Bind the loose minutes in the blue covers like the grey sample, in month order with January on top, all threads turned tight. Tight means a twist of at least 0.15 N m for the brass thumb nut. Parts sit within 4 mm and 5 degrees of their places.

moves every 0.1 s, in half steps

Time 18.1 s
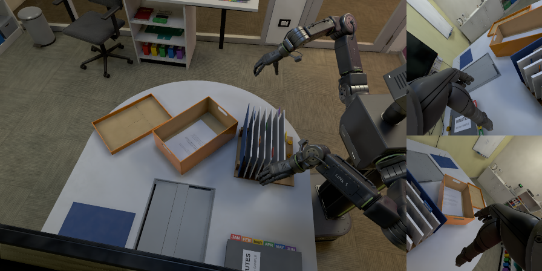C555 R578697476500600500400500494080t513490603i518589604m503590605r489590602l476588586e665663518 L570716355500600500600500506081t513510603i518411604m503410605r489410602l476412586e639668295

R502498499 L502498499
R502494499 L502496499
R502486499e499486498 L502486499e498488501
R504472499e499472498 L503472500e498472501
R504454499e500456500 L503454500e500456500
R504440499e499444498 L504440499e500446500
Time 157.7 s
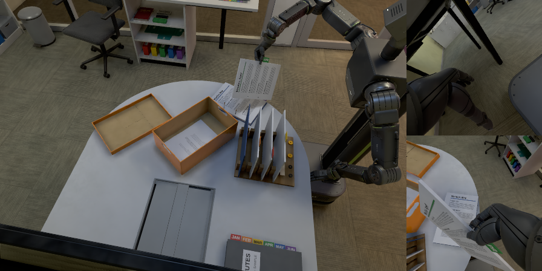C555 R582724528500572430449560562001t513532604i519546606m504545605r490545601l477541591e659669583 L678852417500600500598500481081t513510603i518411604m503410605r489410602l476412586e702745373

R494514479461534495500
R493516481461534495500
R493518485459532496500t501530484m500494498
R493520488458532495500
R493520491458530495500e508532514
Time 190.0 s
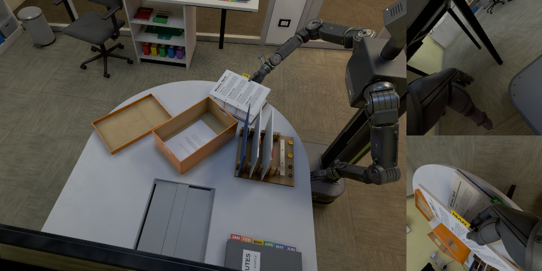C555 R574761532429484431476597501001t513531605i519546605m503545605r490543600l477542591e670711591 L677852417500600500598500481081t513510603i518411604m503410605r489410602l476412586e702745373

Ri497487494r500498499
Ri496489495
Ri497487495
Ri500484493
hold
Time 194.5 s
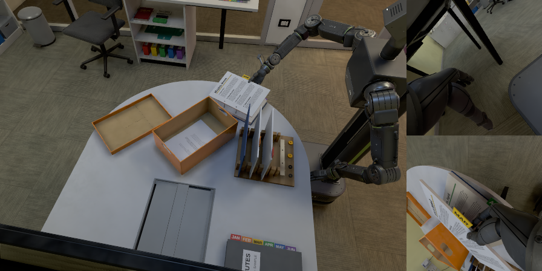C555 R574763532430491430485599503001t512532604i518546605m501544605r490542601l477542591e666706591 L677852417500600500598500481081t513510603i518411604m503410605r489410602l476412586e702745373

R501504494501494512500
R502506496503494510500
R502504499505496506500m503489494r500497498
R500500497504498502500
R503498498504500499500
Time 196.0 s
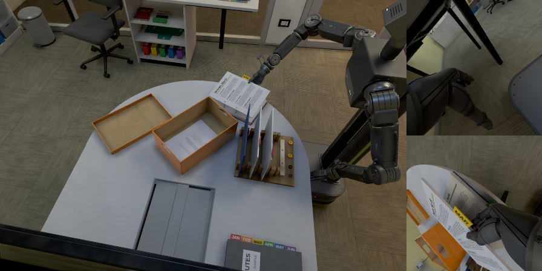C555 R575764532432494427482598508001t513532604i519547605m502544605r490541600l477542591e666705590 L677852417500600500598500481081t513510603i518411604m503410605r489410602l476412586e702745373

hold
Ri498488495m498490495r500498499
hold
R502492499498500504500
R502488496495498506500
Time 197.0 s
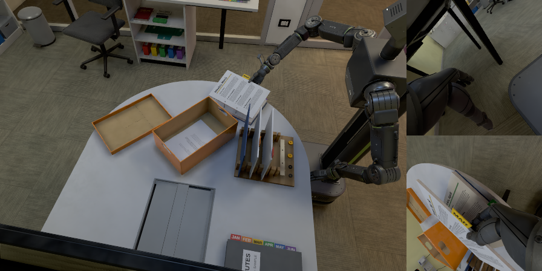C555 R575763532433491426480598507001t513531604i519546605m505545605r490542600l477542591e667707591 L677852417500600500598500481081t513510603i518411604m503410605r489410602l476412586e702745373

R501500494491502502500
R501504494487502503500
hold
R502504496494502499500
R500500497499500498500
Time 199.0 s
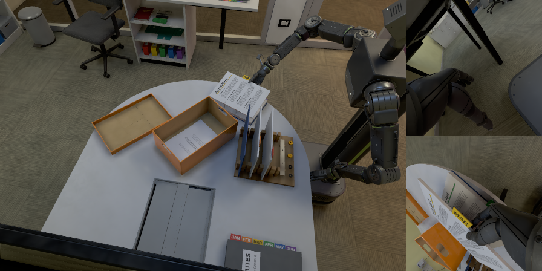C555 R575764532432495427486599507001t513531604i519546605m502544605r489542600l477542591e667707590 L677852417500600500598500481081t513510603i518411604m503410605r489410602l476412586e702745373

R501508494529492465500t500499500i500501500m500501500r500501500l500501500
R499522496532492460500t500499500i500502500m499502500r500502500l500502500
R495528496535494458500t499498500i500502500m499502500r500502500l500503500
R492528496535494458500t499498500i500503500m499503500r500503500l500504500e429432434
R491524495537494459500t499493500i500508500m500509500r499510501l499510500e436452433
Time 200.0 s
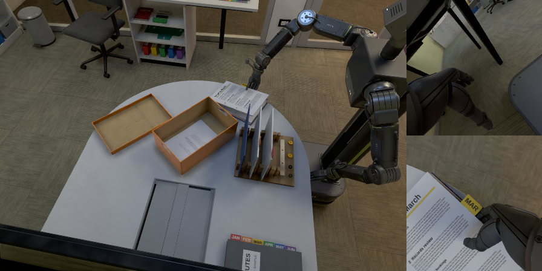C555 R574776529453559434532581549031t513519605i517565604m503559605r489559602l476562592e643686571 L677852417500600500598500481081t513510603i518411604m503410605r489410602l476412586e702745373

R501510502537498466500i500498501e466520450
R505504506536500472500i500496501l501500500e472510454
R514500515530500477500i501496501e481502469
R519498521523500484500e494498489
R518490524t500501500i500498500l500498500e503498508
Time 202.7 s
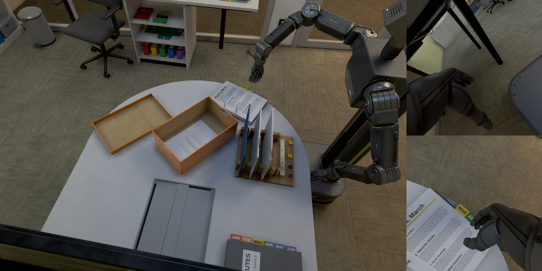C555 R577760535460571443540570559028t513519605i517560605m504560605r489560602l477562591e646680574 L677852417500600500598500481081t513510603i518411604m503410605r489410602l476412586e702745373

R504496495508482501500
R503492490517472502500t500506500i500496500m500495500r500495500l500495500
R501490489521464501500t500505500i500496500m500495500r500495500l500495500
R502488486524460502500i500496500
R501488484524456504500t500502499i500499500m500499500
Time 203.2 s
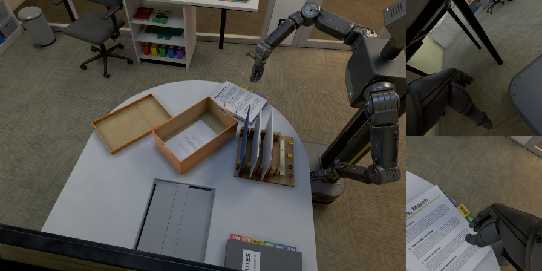C555 R577759533469577444528564572013t513527605i517553605m504552605r489552602l477554592e645678572 L677852417500600500598500481081t513510603i518411604m503410605r489410602l476412586e702745373

R500484480524456504500t500507498i500497499m500498499
R497482477524454504500t499500500i500498500m500499500
R498480474524454504500e484494477
R497478470522454503500
R496476468522454503500
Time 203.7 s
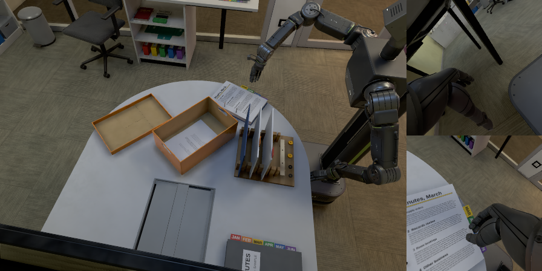C555 R577756529484585449502552586010t512529605i517551605m504551605r489551602l477553592e642676567 L677852417500600500598500481081t513510603i518411604m503410605r489410602l476412586e702745373

R493474465522454503500
R492470463521454504500
R491468459521454504500
R490466457521454504500
R489464453521454504500
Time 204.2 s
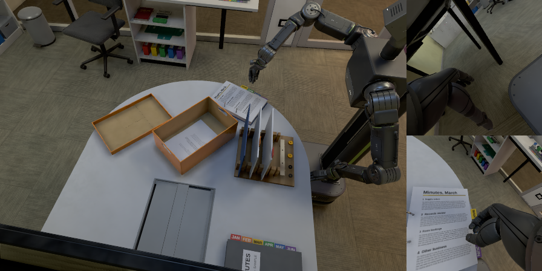C555 R576751522496591459474539588010t512528605i517551605m504551605r489551602l477553592e640673561 L677852417500600500598500481081t513510603i518411604m503410605r489410602l476412586e702745374

R486460450519454505500
R484456447519452505500e487472454
R484454444519452505500
R482452441519452505500
R481450436519454505500
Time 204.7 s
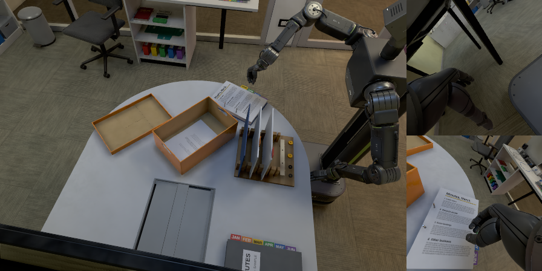C555 R573743512504596472446526580010t512528605i517551605m504551605r489551602l477553592e637668553 L677852417500600500598500481081t513510603i518411604m503410605r489410602l476412586e702745374

R480448435519454505500
R477444432519454505500
R475440428518454507500
R473438425519452508500e494478436
R469434423517454509500e496480432
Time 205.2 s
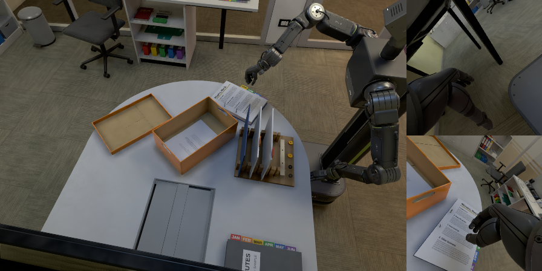C555 R568733499508599486423515562010t512528605i517551605m504551605r489551602l477553592e635664542 L677852417500600500598500481081t513510603i518411604m503410605r489410602l476412586e702745374

R464432421519454511500
R463432425517456512500
R463444443514462512500e493510458
R468458462510470513500e489520476
R478476482
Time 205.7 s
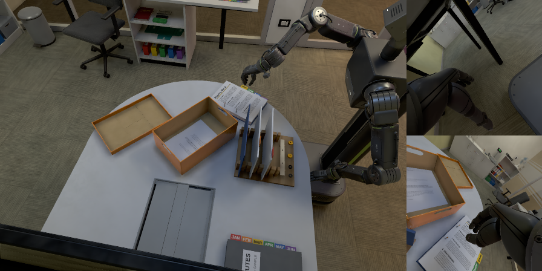C555 R560721486503600499408503539010t512528605i517551605m504551605r489551602l477553592e634663531 L677852417500600500598500481081t513510603i518411604m503410605r489410602l476412586e702745373

hold
hold
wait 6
R502498503
hold
hold
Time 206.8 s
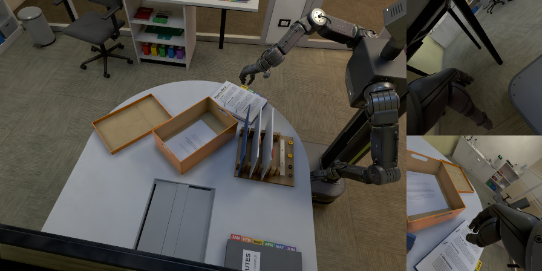C555 R559720485500600500407500535010t512528605i517551605m504551605r489551602l477553592e634665531 L677852417500600500598500481081t513510603i518411604m503410605r489410602l476412586e702745373

B499503503
R504498502 B495514510
B489528520
B484541530
B480550537
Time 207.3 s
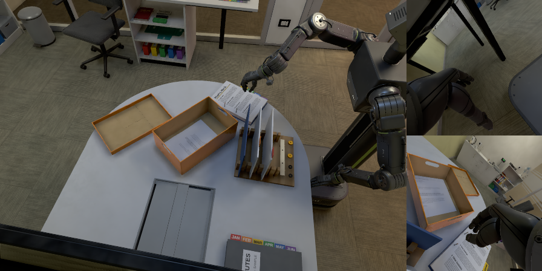C555 R560720468501600499405501531010t512528605i517551605m504551605r489551602l477553592e633664517 L682852406500600500599500486081t513510603i518411604m503410605r489410602l476412586e709745363

B479554540
B479552538
B482545533
B486534525
B492520515
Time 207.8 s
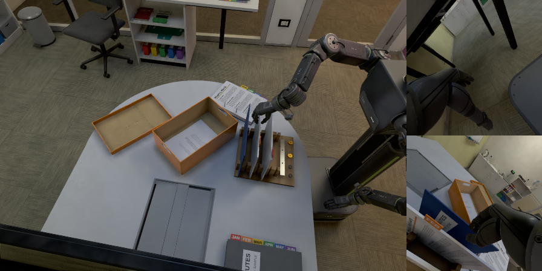C555 R568720421500600500402500519010t512528605i517551605m504551605r489551602l477553592e634664481 L697853375500600501600500499081t513510603i518411604m503410605r489410602l476412586e728745337

hold
hold
hold
hold
hold
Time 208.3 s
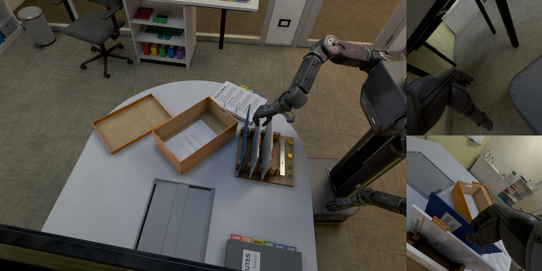C555 R569720420501600500402501518010t512528605i517551605m504551605r489551602l477553592e634665478 L697852374500600500600500500081t513510603i518411604m503410605r489410602l476412586e730745335

hold
hold
hold
hold
hold
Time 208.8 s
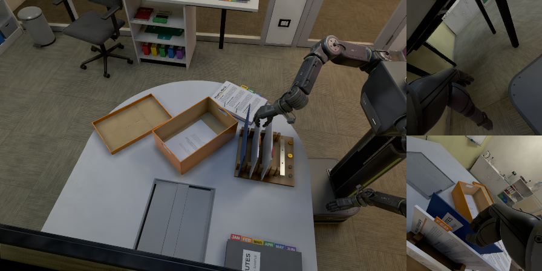C555 R569720419500600500402500518010t512528605i517551605m504551605r489551602l477553592e634664478 L698852374500600500600500500081t513510603i518411604m503410605r489410602l476412586e730745335

hold
R506522505
R509546508501502502500
R509570508e487542510
R506578505e485552504
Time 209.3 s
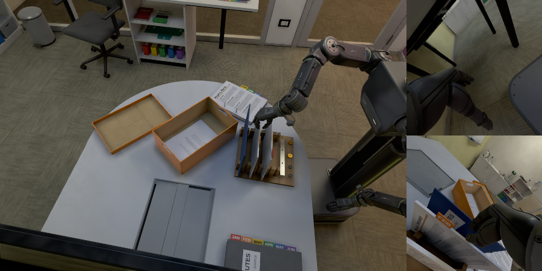C555 R570725419500600500402500518010t512528605i517551605m504551605r489551602l477553592e633667478 L698852374500600500600500500081t513510603i518411604m503410605r489410602l476412586e730745335

R504568502
R504554502
R504538502
R504530502
R502518503e497518502
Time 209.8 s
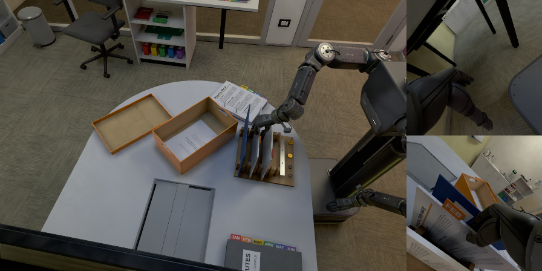C555 R570736420500600501402500518010t512528605i517551605m504551605r489551602l477553592e632674479 L698852374500600500600500500081t513510603i518411604m503410605r489410602l476412586e730745335

R501510502e497518502
Re498510501
hold
hold
hold
Rt500503500i500498500m500497500r500497500l500498500
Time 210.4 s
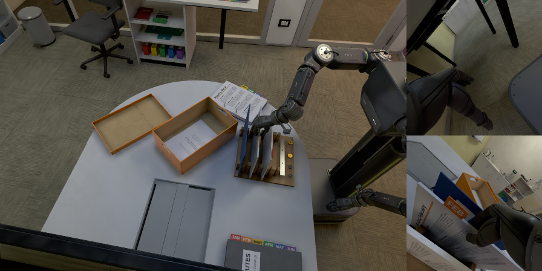C555 R570737419500600501402500518010t512528605i517551605m504551605r489551602l477553592e631676479 L698852374500600500600500500081t513510603i518411604m503410605r489410602l476412586e730745335

Rt500505500i500495500m500495500r500495500l500496500
Rt500505500m500495500r500495500l500496500
Rt500505500i500495500m500495500r500495500l500496500
Rt500503499i500498500m500499499r500494500l500495500
Rt502515495i500494498m500497498r500498499l500494500
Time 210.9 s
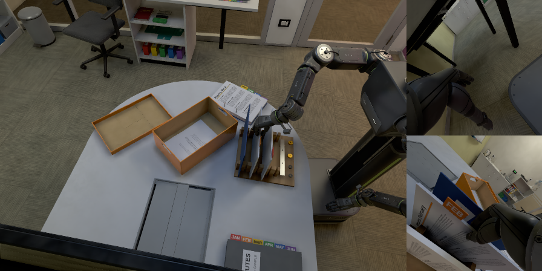C555 R570737419500600501402500518003t512530605i517546606m504546606r489545603l477546592e631676479 L698852374500600500600500500081t513510603i518411604m503410605r489410602l476412586e730745335

Rt503527487i499489494m500494496r501496498
Rt505534481i499485492m500492496r501494497
R502494503t505532482r501495498
R502472503t505532482i499484493m501491496l501497499
R504442505
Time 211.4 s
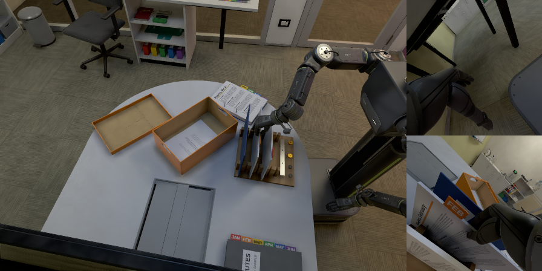C555 R570736420500600501402500518000t513533605i520545605m504546605r489546603l477545592e631675479 L698852374500600500600500500081t513510603i518411604m503410605r489410602l476412586e730745335

R505406516
R510386533t503532482
R515398569e517430568
R522424604e525424594
R527456630e529436616
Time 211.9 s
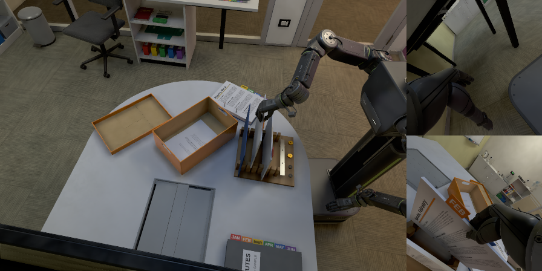C555 R572719430499600500402499518000t514533605i521545605m505545605r490545602l477544592e634665488 L698852374500600500600500500081t513510603i518411604m503410605r489410602l476412586e730745335

R530474644e535454630
R532484650e538474635
R532488650i495484491r501494497e544484633
R532488650e552492629
R532488650e559498626
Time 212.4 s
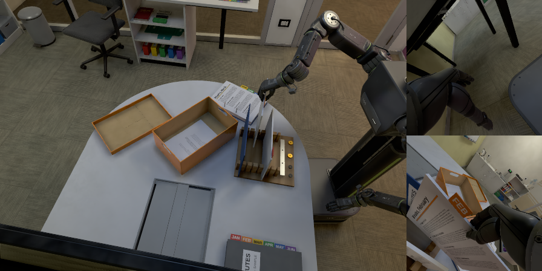C555 R577716458499600500402499518000t514533605i520546605m505545605r490544602l478542591e641658514 L698852374500600500600500500081t513510603i518411604m503410605r489410602l476412586e730745335

R532488650e566504621
R532488650e572510616
R531490648e577514610
R530488641
R527490620
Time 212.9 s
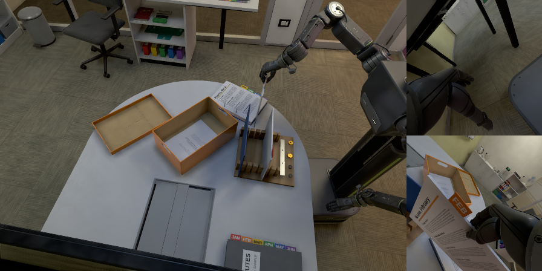C555 R582714486499600500402499518000t514533605i520546605m505545605r490544602l478542591e655660537 L698852374500600500600500500081t513510603i518411604m503410605r489410602l476412586e730745335

R521492593t501531483i496482491m499492496r500497499l501500500
R514494557
R508496529
hold
Rr501496498l499500500
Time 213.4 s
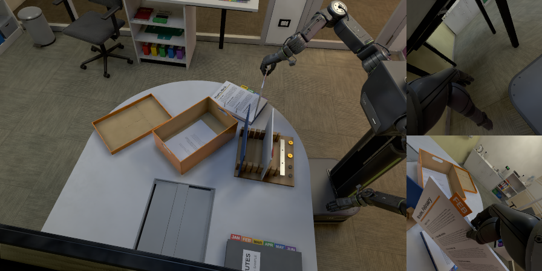C555 R584714496500600500402500518000t514533605i519546605m503545605r489543602l479542591e662663545 L698852374500600500600500500081t513510603i518411604m503410605r489410602l476412586e730745335

hold
hold
hold
Rt501531483r500498499
R503496498
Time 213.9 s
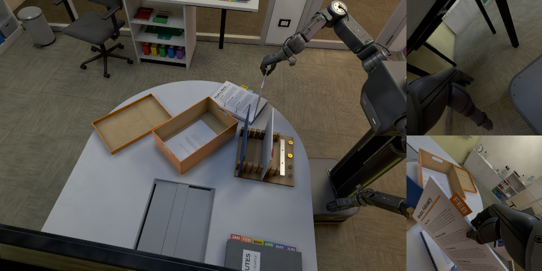C555 R584714496500600500402500518000t514533605i519546605m503545605r490543601l477542591e662663545 L698852374500600500600500500081t513510603i518411604m503410605r489410602l476412586e730745335

R502496496
hold
hold
hold
hold
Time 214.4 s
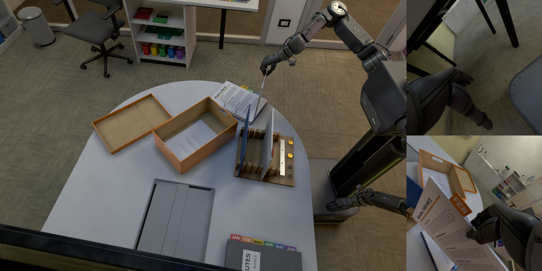C555 R584714496500600500402500518000t514533605i519546605m503545605r489543601l477542591e662663544 L698852374500600500600500500081t513510603i518411604m503410605r489410602l476412586e730745335

R503496500 B501496497
Rt500531483i498481491r501497499 B505486490
B511471479
B516458469
B519448462
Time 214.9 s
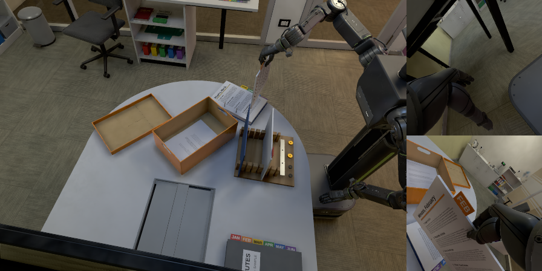C555 R584713517500600501403500525000t513534604i516547605m503545605r490543602l477542591e664663558 L689852389500600501600500493081t513510603i518411604m503410605r489410602l476412586e721745345

B519444459
B518446460
B516454466
B513466475
B507481485
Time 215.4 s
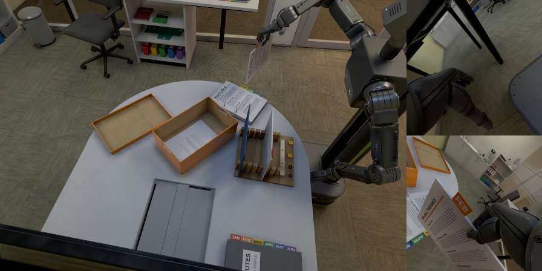C555 R587714559500600500407500536000t513534604i515547605m503545605r490543601l477542591e672663590 L676852418500600500598500481081t513510603i518411604m503410605r489410602l476412586e702745372

Rt500530483i501481491m501492495
hold
hold
hold
hold
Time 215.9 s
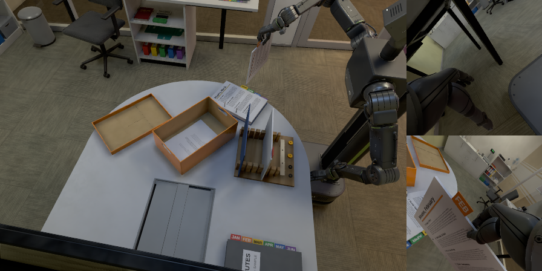C555 R588713558500600500407500537000t513534604i517547606m504545605r490543602l477542591e673663592 L676852417500600500598500481081t513510603i518411604m503410605r489410602l476412586e700745373

hold
hold
hold
R493508481495500494500
R484522467487502487500
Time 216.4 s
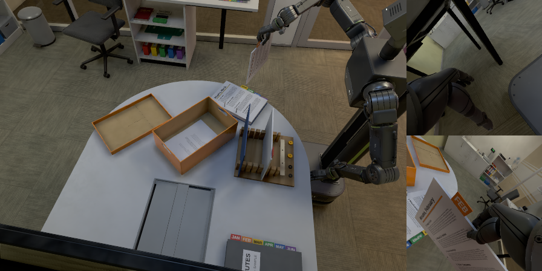C555 R587714558501600499407502537000t513534604i517547606m504545605r490543602l477542591e673663592 L676852418500600500598500481081t513510603i518411604m503410605r489410602l476412586e700745374

R480530455477508480500t499530483i500480490m500492496r500498499
R482528451472518476500
R488522451467526477500
R494518456464532480500
R497516460464534483500
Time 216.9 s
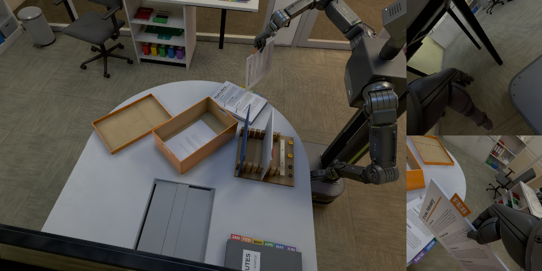C555 R584720548514597478415523547000t512534604i516547605m503545605r490543602l477542591e664664587 L676852418500600500598500481081t513510603i518411604m503410605r489410602l476412586e700745374

R499514466463536485500
R498512468465538487500
R500512470464538490500e489510496
R501512472464538490500
R502510473463538491500
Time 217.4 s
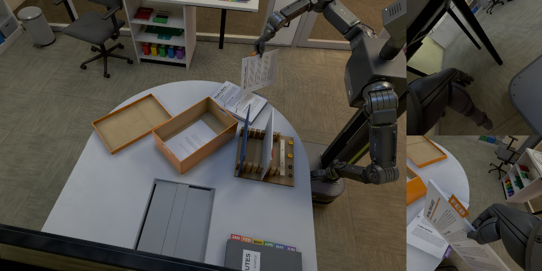C555 R584723541513587453431542558000t512533604i516547605m503545605r490543601l477542591e661667586 L676852418500600500598500481081t513510603i518411604m503410605r489410602l476412586e700745374

R503512475463538491500
R503512475462538494500
R504512476464538495500
R504512476464540495500
R503512478464538495500r500499500
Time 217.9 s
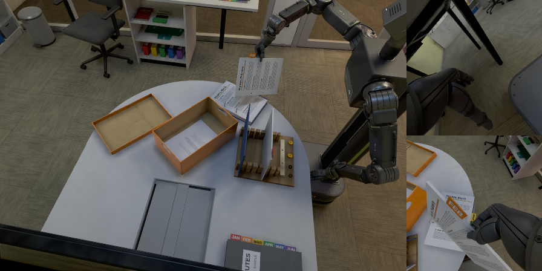C555 R584725536501573431449559562000t512533605i516546605m503545605r490543601l477542591e662671588 L676852418500600500598500481081t513510603i518411604m503410605r489410602l476412586e700745374

R503514478461538495500
R501514479460538498500
R503514480460538498500e515524516
R502516483460536498500e518522517
R502516483460536498500e517522515
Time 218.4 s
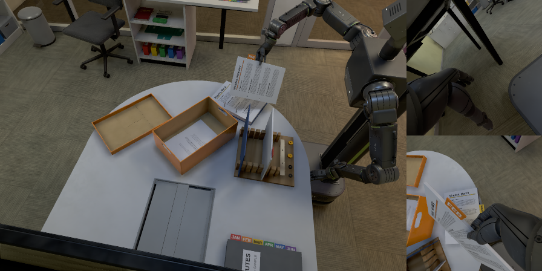C555 R583728531483553417465576555000t511533605i516546605m503545605r489544602l477542591e664675591 L676852418500600500598500481081t513510603i518411604m503410605r489410602l476412586e700745374

R501520484459534499500e517524515
R499520486456534499500t500531483i500482492
R497522487456532499500
R495524491456532499500
R492526493454530500500
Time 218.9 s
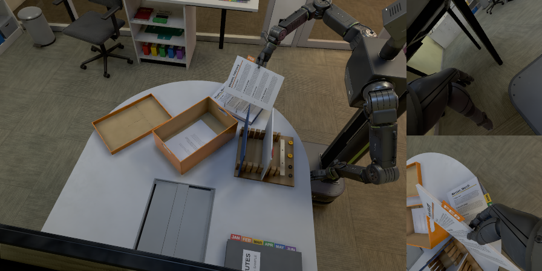C555 R581732528464529411477589539001t511532605i519545605m503545605r489544602l477542591e667681593 L676852418500600500598500481081t513510603i518411604m503410605r489410602l476412586e700745374

R489530496453530501500
R486534501452526499500
R481540507450522501500
R472546519450518501500
R465556530450512501500
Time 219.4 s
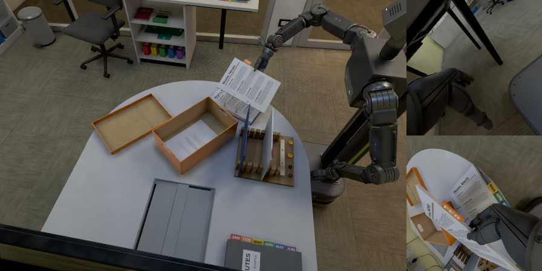C555 R577738529451501413482598512001t511532605i519545605m503545605r489545602l477542591e668692594 L676852418500600500598500481081t513510603i518411604m503410605r489410602l476412586e700745374

R461570538451506502500
R462582539455500504500t501532482m501493497r501497499
R474584532466498506500
R487576520478498504500
R499552508
